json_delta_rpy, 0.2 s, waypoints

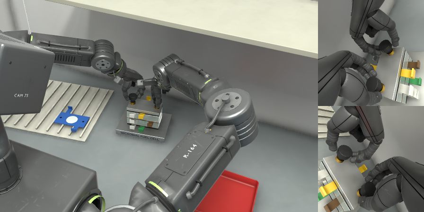R 628 -43 925, -1 -1 -100, 86 51 -1, 28, tips 14 18 105, 20 60 106, 5 59 105, -8 34 49, -18 33 45. L 613 36 926, -1 1 -100, -85 52 1, 27, tips 10 -19 104, 20 -58 105, 5 -59 105, -8 -34 48, -19 -34 43. Base. Camera -169 -349 1575, 74 27 -62, 38 -92 4

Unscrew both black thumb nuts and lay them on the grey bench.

{"right": {"position": {"x": 1.3, "y": 0.4, "z": 1.3}, "rotation": {"roll": 0.5, "pitch": -0.4, "yaw": -31.0}, "thumb": {"thumb_x": -0.9, "thumb_y": 0.1, "thumb_z": 0.0}, "index": {"index_x": 0.0, "index_y": 0.2, "index_z": 0.0}, "middle": {"middle_x": 0.0, "middle_y": 0.2, "middle_z": 0.0}, "ring": {"ring_x": 0.0, "ring_y": 0.0, "ring_z": 3.4}, "little": {"little_x": 0.6, "little_y": -0.8, "little_z": 3.4}}, "left": {"position": {"x": 2.7, "y": 1.9, "z": 0.3}, "rotation": {"roll": -0.5, "pitch": -0.5, "yaw": -31.0}, "thumb": {"thumb_x": 0.1, "thumb_y": -0.4, "thumb_z": -0.1}, "index": {"index_x": 0.1, "index_y": 0.2, "index_z": -0.1}, "middle": {"middle_x": 0.0, "middle_y": -0.7, "middle_z": 0.0}, "ring": {"ring_x": -0.2, "ring_y": -0.8, "ring_z": -0.7}, "little": {"little_x": 0.0, "little_y": 0.0, "little_z": 0.9}}}
